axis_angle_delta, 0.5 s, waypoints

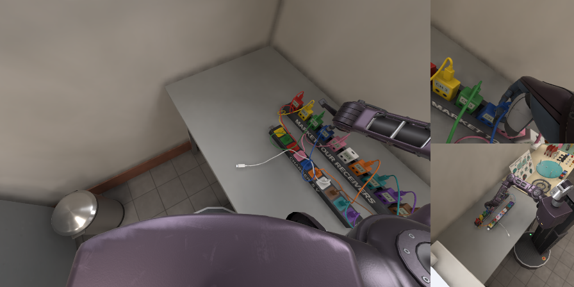R 450 -429 901, 11 2 -99, 45 -89 3, 1, tips 15 27 91, 16 43 92, 5 38 53, -8 36 47, -19 35 43. Base. Head 0 63. Camera 113 -3 1434, 45 0 -89, 0 -100 0

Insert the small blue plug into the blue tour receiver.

position: 0.0 0.1 -0.4; rotation: -0.92 0.19 -0.34 3.0; gripper: 0.0; thumb: 0.2 1.8 -0.9; index: 0.4 -1.6 -1.3; middle: 0.0 0.0 0.0; ring: 0.0 0.0 0.0; little: 0.0 0.0 0.0
base: 0.0 0.0 0.0
head: 0.1 -0.1
